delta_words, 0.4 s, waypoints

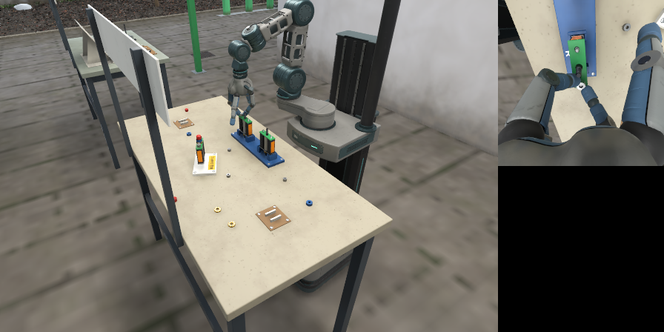R -47 607 1259, 0 100 0, -94 0 34, 9, tips 0 -14 157, 108 0 151, 0 14 157, -109 0 150. Base. Camera 732, -1 58 81, 100 2 0

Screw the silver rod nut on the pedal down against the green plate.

R up 1 cw 6 close 9t500507496i492500504m500489495r506500503
